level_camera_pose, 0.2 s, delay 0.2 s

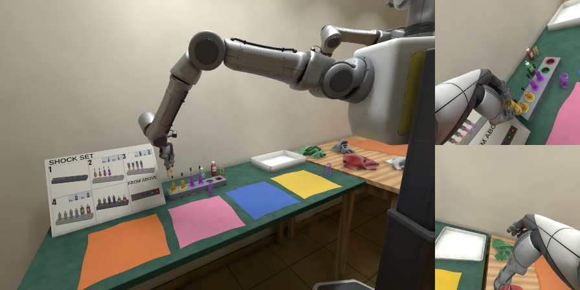R 531 -16 1131, 0 100 0, -6 0 100, 104, tips 9 -10 133, 25 112 135, 7 113 135, -11 113 131. L -239 301 839, 0 100 -1, -2 -1 -100, 17, tips 16 -32 134, 26 -66 135, 7 -66 135, -11 -46 62. Base. Camera 482, -1 25 97, 100 6 0
R633496533500600500494500600104t500500500i500500500m500500500r500500500 L440575460500600499498499400017t500500500i500500500m500500500r500500500 B500500500

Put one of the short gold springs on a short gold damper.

L440576469500600499498499400003t500493499i499504499m500504499r500500499
